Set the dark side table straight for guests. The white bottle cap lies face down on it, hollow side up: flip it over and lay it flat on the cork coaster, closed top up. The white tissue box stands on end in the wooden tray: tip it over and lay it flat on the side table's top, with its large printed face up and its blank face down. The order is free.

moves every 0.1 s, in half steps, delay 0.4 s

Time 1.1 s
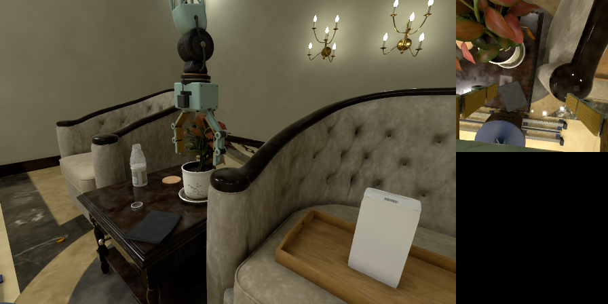C516 R478558414500600500575500434176e448361396

hold
B500502499
B500506498
B500512496
B500519494
B500525491
B500532489
B499537487
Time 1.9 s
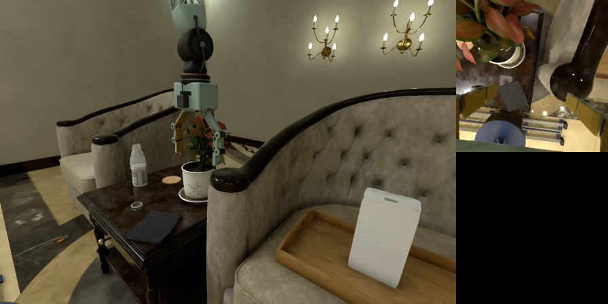C516 R477558415500600500575500433176e447361397

B498543485
B498548483
B498553481
B497558480
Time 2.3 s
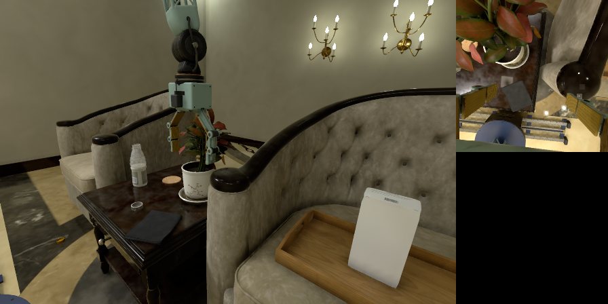C516 R471558418500600500573500431176e440361401

B496561478
B494565477
B493567476
B491570476
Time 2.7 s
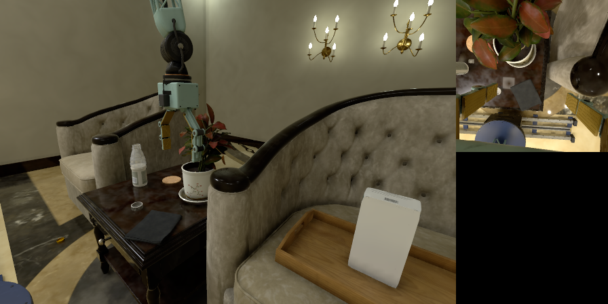C516 R459558424500600500569500427176e428361409

B490572475
B489573474
B487574474
B485573474
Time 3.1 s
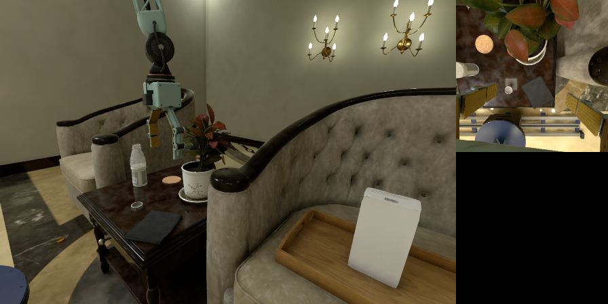C516 R446558430500600500564500424176e415361415

B484573474
B484571475
B483570475
B481567476
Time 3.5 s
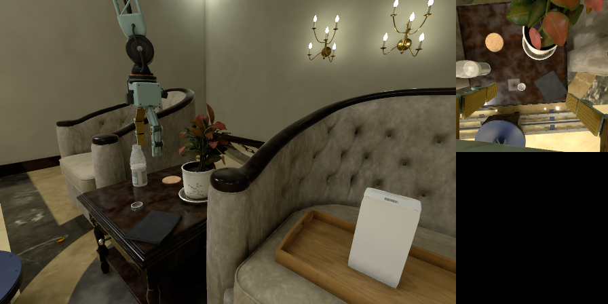C516 R428558437500600500559500419176e397361425

B481563477
B482560478
B482556479
B481552480
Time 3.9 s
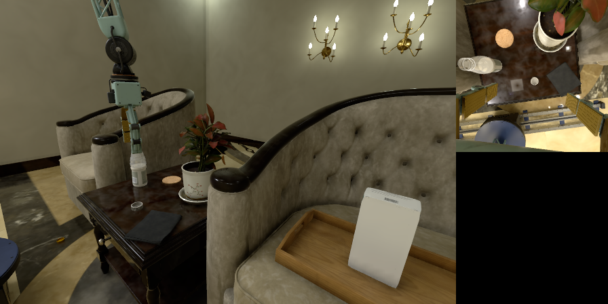C516 R409558445500600500553500415176e377361435

B482547482
B484542484
B486537486
B488531488
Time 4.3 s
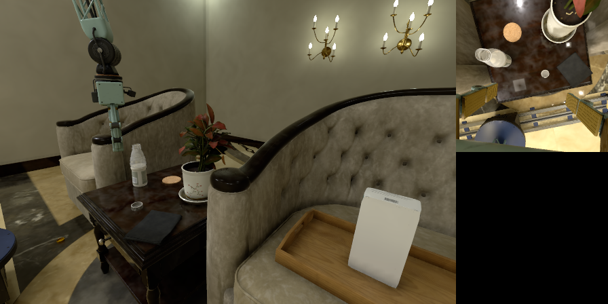C516 R390558451500600500547500411176e356361445

B489526490
B491520493
B494514495
B497508497
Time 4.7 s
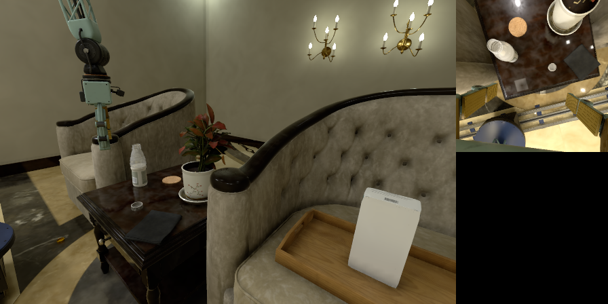C516 R380558454500600500543500410176e347361449

hold
hold
hold
R512514498498494504492
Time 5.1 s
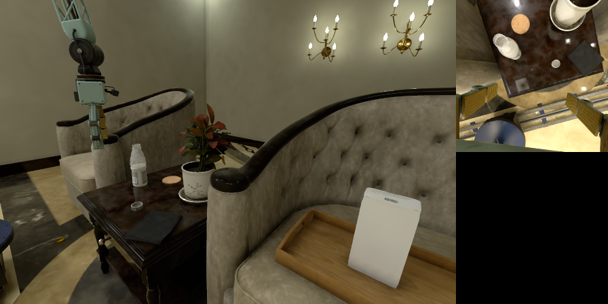C516 R375558456500600500541500409176e340361452

R529532492495488507475
R548558488490482513500
R561570484486476516460
R567578484484472516468
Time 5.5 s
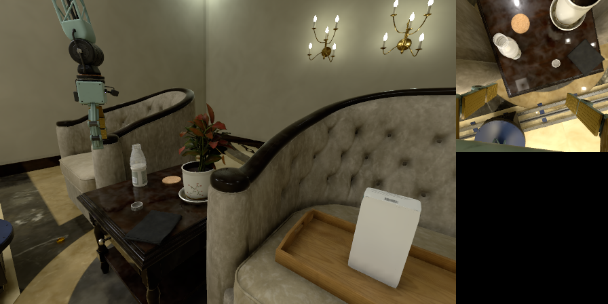C516 R375558456500600500542500409176e340362452

R567576484482472516465
R562572486480472514500
R560570490478472511477
R554564491477472509500
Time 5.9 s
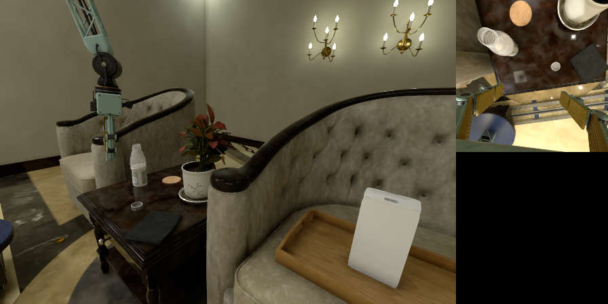C516 R385570454490599493554499416145e346374454

R549560492477472509476
R543556496477472509500
R539552497477472509481
R534546498475472509500
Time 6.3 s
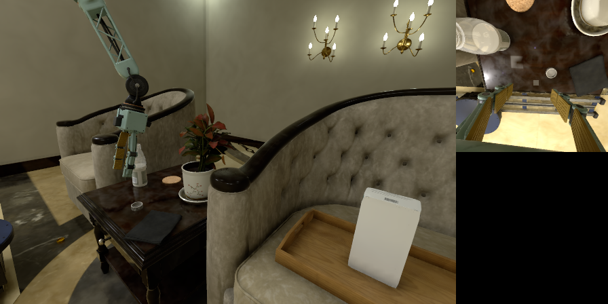C516 R397584451480596478570498429102e354399459

R533542498475472509491
R528538502475470509500
R526538499476470511500
R526536501476470511500
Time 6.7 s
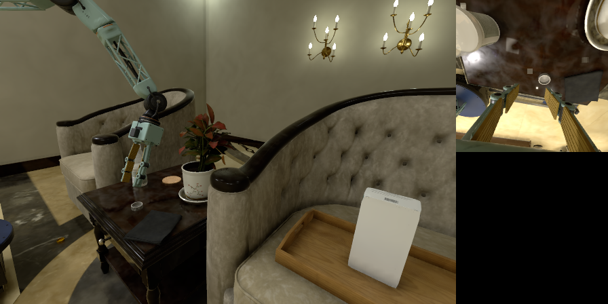C516 R406595450476589461582497443072e357422468

R524534501476470511500
R518526502479476507500
R512518502485482504500
R508510499492488501500
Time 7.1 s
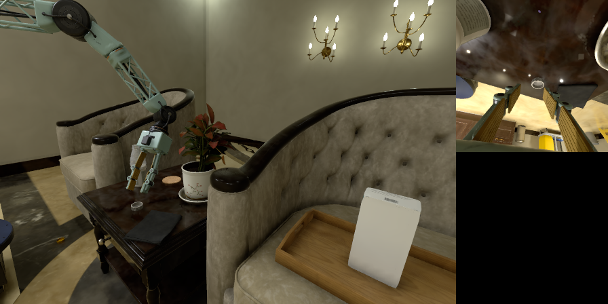C516 R412604450477578442593499463066e356448478

hold
R500502502498498498500
R500500502
R500500500
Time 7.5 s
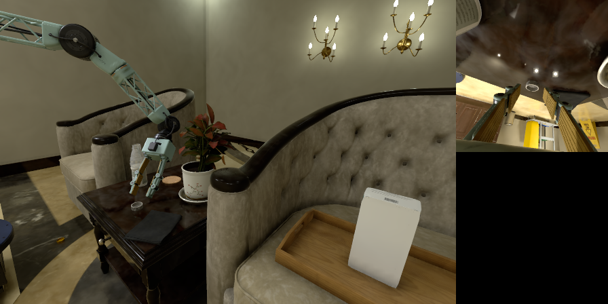C516 R415607450481571433596501474066e354460483

R499504492
R496512485500500500495
R491522475
R490526468500500500493
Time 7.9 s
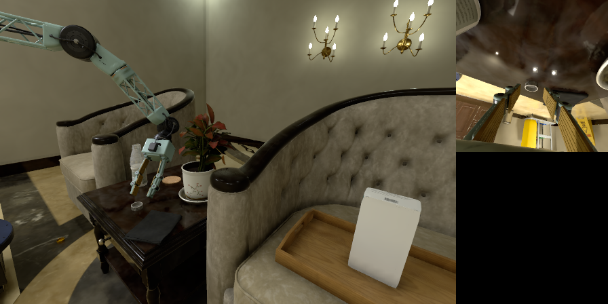C516 R415608450482571432597500475066e353461484

R492524471
R495518479
R496512485
R497508492
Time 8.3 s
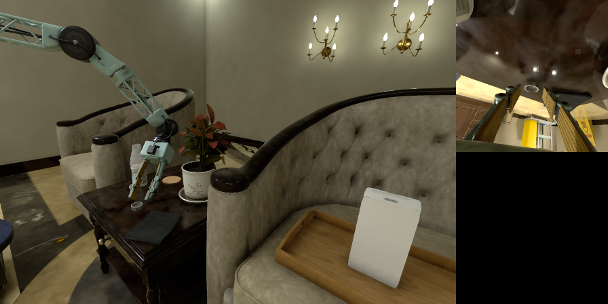C516 R414611447482571432597500475059e354462482

hold
hold
R500500500500500500477
hold
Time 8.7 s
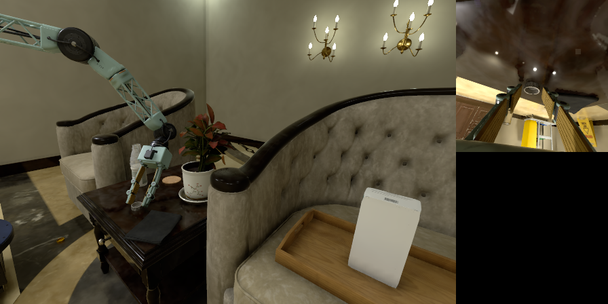C516 R413614442482571432597500475059e354464480

hold
hold
hold
hold
R500498500
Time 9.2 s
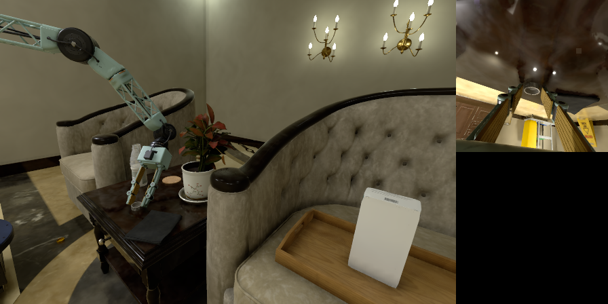C516 R412615442482571432597500475048e354464479

R500492500500500500504
R500484500
R500480500
R500480500500500500500
R500488500
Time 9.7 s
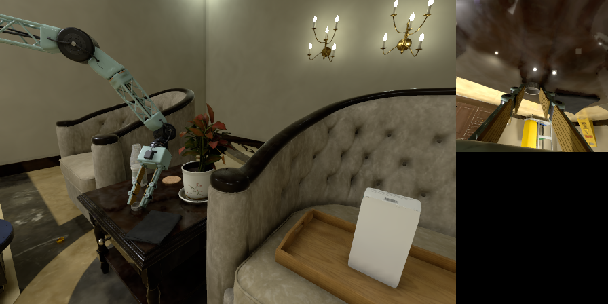C516 R412614442482571432597500475043e354464479

hold
hold
hold
R500500498506500499500
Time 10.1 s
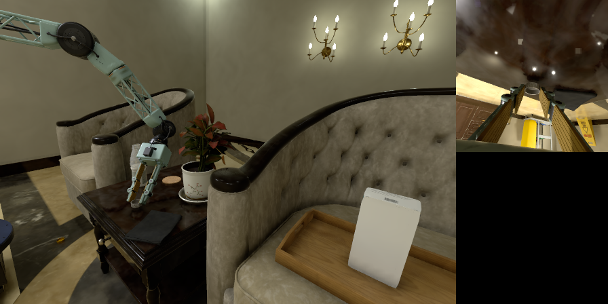C516 R412610442483571432597500476043e355459480

R501498496516500498500
R501496492529500496500
R501494490537500495500
R500494488541500493500
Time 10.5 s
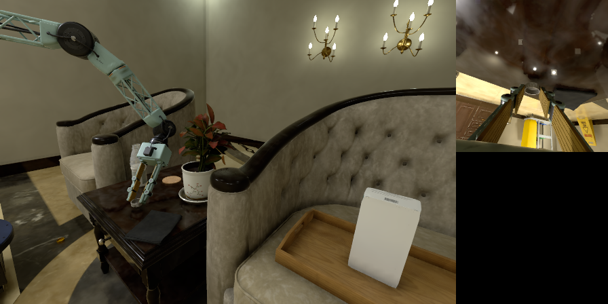C516 R412610442482571432597500475043e355460480

R500492488543500494500
R502492488543502494500
R502494488545502496500
R500498486545502494500
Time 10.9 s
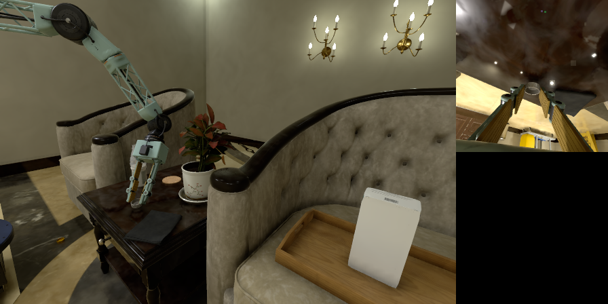C516 R413610440486582445597501477043e357447474

R500496486543500494500
R502496486541500491500
R502498486541500493500
R502500488539500493500
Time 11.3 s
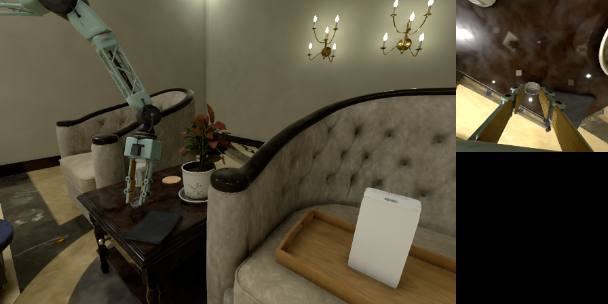C516 R413609438490595469597503478043e360430459

R502500488537500495500
R501500490535502494500
R500502488535502492500
R499502490535500492500
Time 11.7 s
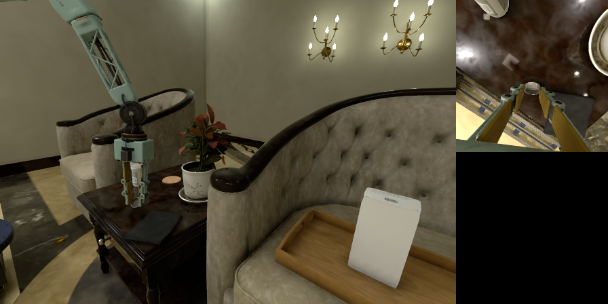C516 R413609436496600497598503479043e361420437

R502502488538500491500
R504502488539500491500
R504502488542500489500
R503502490544500488500
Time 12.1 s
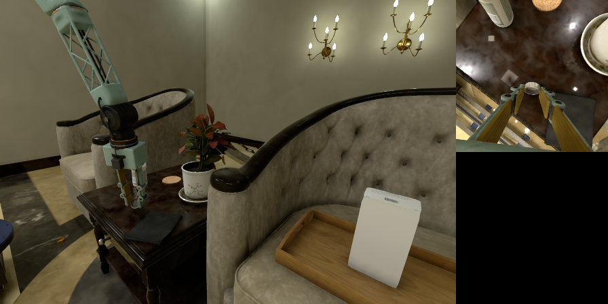C516 R412609434500599516598504479043e360420426

R503506490544500488500
R503506490544500488500
R503506490540500487500
R503508492538500489500
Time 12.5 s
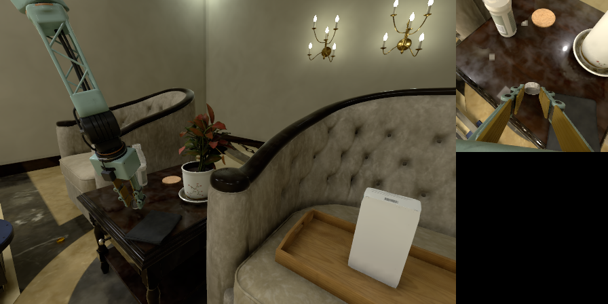C516 R413610432505592539598503481043e359424410

R501512494527500491500
R501514496517500494500
R500512498509502495500
R500512500
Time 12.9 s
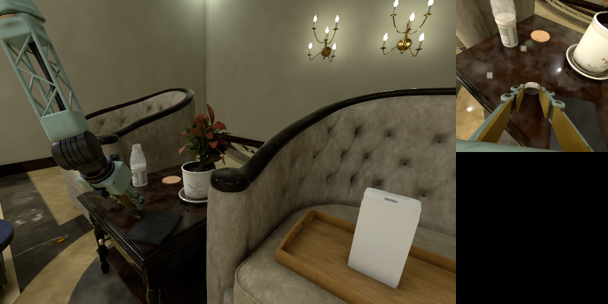C516 R413611430510576564598501482043e355440390

hold
R502502500500500500522
hold
hold
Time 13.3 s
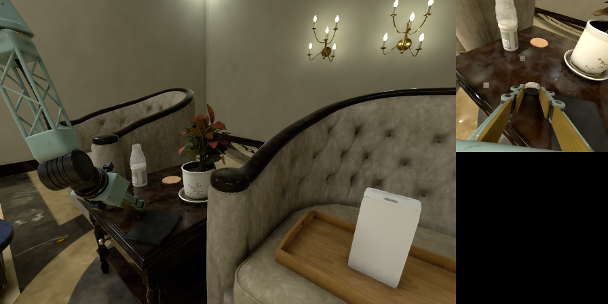C516 R413614430512570570598500482043e354448386

hold
hold
hold
R500500500498500500504
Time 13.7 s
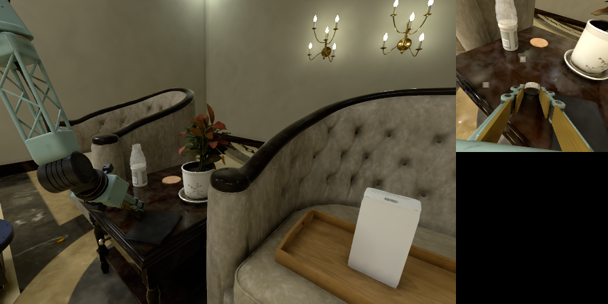C516 R413614430512570570598500483048e354448386

R500494502494500501500
R501484504485500504505
R503474510475500507500
R502472512464500509500
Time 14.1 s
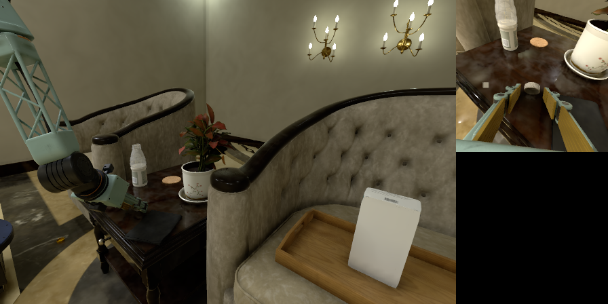C516 R413614430512570570598500482069e354448386

R500478512458498511500
R501486510458498511500
R501494510458498513500
R501496508456498512500
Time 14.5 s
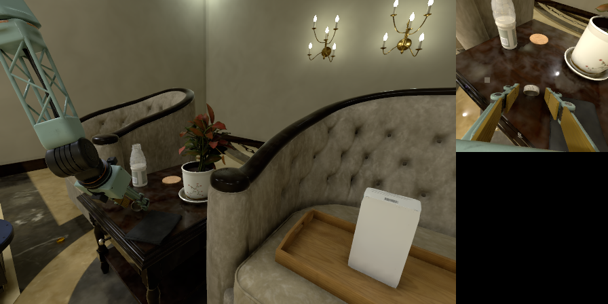C516 R414611431511578561598500482075e356440391

R503498508458498511500
R503498508461498509500
R503498506463498507500
R503498508465498508500
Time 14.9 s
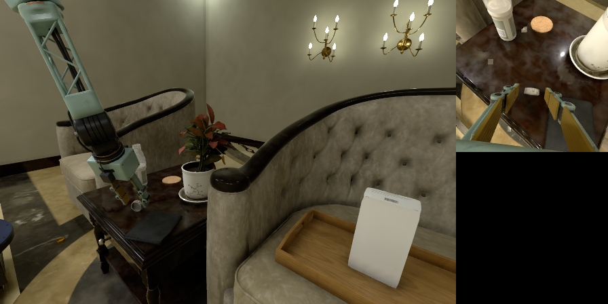C516 R414608432505592538598502481075e358425406

R501500506467498508500
R501502506465498508500
R501502506463498507500
R501502508461498507500
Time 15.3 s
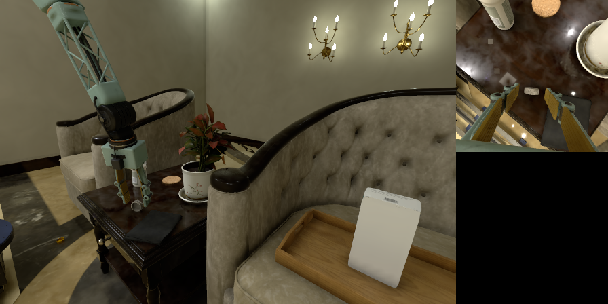C516 R414607434500599513598503482075e360419427

R501502506459500507500
R501504508455500506500
R503504508453498506500
R503504508453498504500
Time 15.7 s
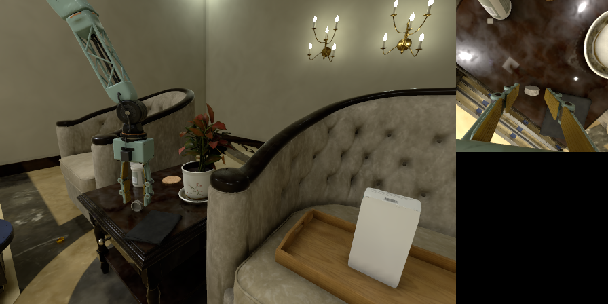C516 R414607436495599491598504482075e360421441

R503504506453498504500
R503506508453498504500
R504514515453498504500
R502522518457498504500
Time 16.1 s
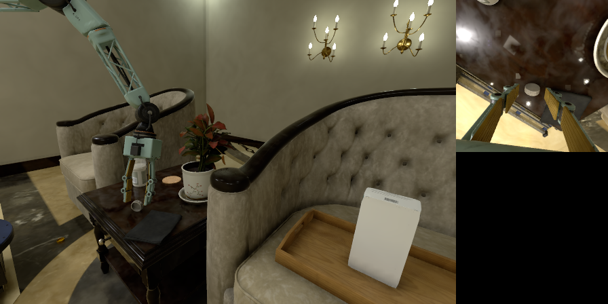C516 R415608437490593464598503481075e360430459

R501522520463498503500
R502516514472496500500
R501508506
R500504502492498499500
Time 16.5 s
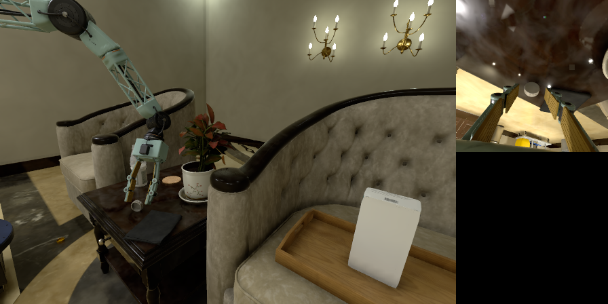C516 R415610439487581443598502481075e358443470

hold
hold
R501504496500498500491
R501506494500500500483
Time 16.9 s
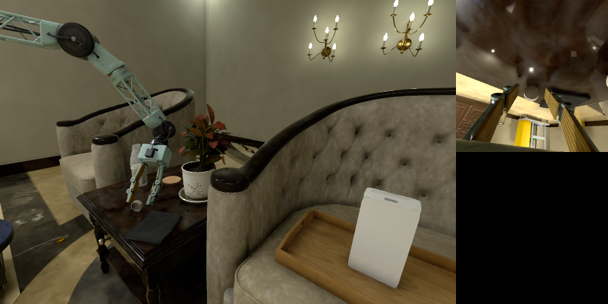C516 R415612442487571431598500482075e355461480

R499506494
R499504496
hold
R500502500
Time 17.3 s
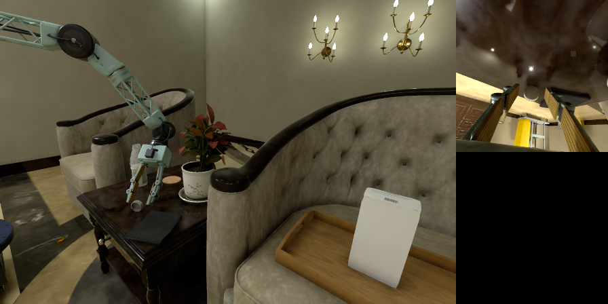C516 R415613441487571430598500482074e355462480

hold
R500500500500500500479
hold
hold
hold
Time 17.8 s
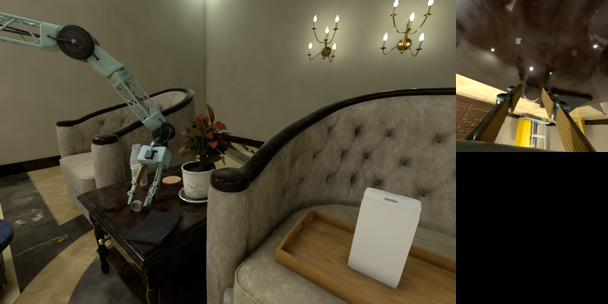C516 R415614441487571430598500482058e355462480

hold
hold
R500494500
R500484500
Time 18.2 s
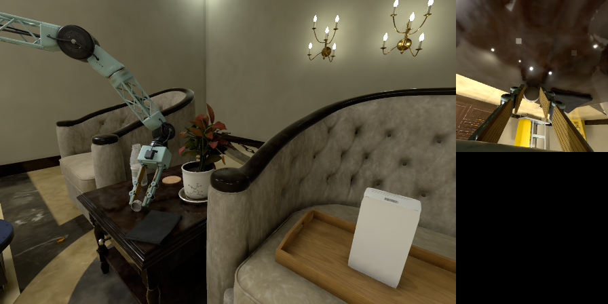C516 R415614441487571430598500482044e355462479

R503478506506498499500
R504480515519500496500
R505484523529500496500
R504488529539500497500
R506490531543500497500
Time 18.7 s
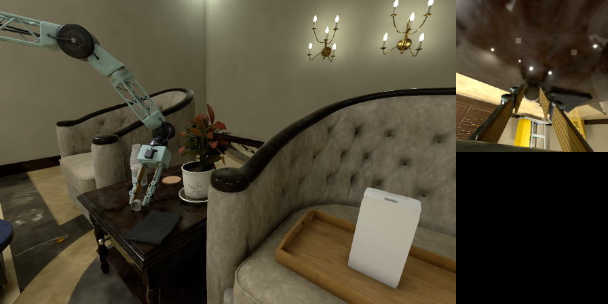C516 R415612441487571431598500482043e355458480

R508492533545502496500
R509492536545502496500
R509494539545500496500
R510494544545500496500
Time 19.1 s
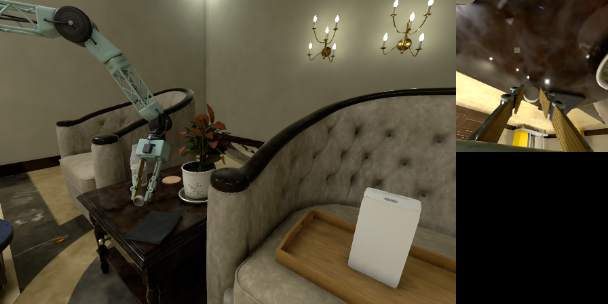C516 R416609445491581442599500484044e357445477

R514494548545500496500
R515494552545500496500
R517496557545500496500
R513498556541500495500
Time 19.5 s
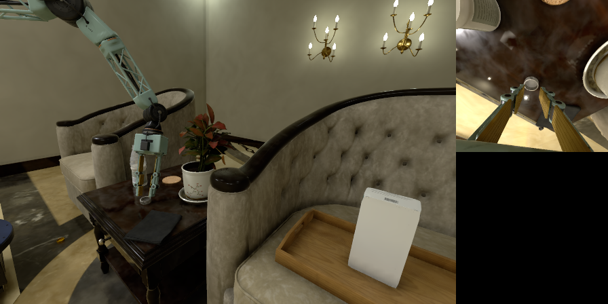C516 R418608453494594466599501484044e358430468

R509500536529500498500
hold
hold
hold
